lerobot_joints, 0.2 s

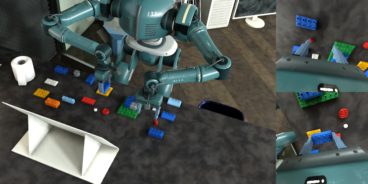R joints 87 30 -96 115 -96 84 -4, 372 -71 75, 0 0 -100, 100 0 0, 62. L joints 84 45 -93 106 83 -84 62, 443 182 63, 1 0 -100, 0 -100 0, 75. Torso joints 285. Base. Camera 1390 462 1169, -67 -24 -70, -37 93 4
{"right_j1.pos": 87.1, "right_j2.pos": 30.2, "right_j3.pos": -95.8, "right_j4.pos": 115.2, "right_j5.pos": -95.5, "right_j6.pos": 84.4, "right_j7.pos": -4.4, "right_grip.pos": 57, "left_j1.pos": 83.9, "left_j2.pos": 45.2, "left_j3.pos": -93.2, "left_j4.pos": 106.3, "left_j5.pos": 83.2, "left_j6.pos": -83.7, "left_j7.pos": 61.7, "left_grip.pos": 69, "t1.pos": 285.2, "forward.pos": 0.0, "left.pos": 0.0, "turn_left.pos": 0.0}

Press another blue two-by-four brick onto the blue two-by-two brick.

{"right_j1.pos": 86.4, "right_j2.pos": 19.9, "right_j3.pos": -95.0, "right_j4.pos": 109.0, "right_j5.pos": -95.4, "right_j6.pos": 85.0, "right_j7.pos": -0.4, "right_grip.pos": 48, "left_j1.pos": 83.3, "left_j2.pos": 47.2, "left_j3.pos": -92.7, "left_j4.pos": 99.9, "left_j5.pos": 83.4, "left_j6.pos": -82.9, "left_j7.pos": 53.4, "left_grip.pos": 69, "t1.pos": 285.2, "forward.pos": -0.1, "left.pos": -0.1, "turn_left.pos": 0.0}
